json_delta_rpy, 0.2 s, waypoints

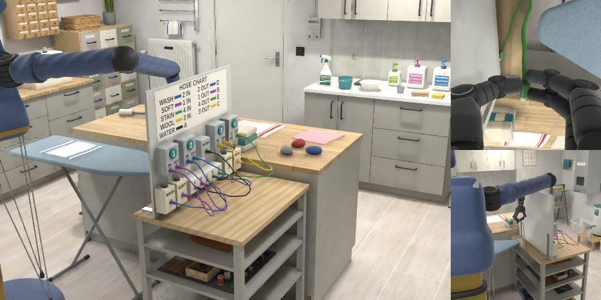R 823 -554 284, 22 6 -97, -28 96 0, 3, tips 0 -15 158, 15 8 160, -15 13 160. Base. Camera -1026 -2722 1134, 67 67 -32, 70 -71 -2

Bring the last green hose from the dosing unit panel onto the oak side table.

{"arm": {"position": {"x": -12.6, "y": 0.1, "z": 52.2}, "rotation": {"roll": 0.4, "pitch": -0.6, "yaw": -0.7}, "grip": 0.00, "thumb": {"thumb_x": 0.0, "thumb_y": 8.3, "thumb_z": -4.6}, "index": {"index_x": 0.0, "index_y": -8.1, "index_z": -4.9}, "middle": {"middle_x": 0.0, "middle_y": -7.1, "middle_z": -3.4}}}
